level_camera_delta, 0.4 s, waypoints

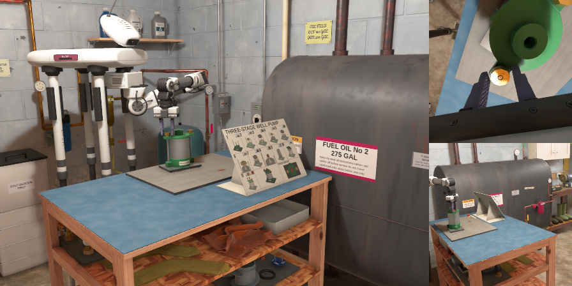R -230 347 1829, 0 100 -1, 99 0 -15, 37. Base. Camera 542, 0 21 98, 100 1 0

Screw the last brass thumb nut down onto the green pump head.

R500500500500400500500
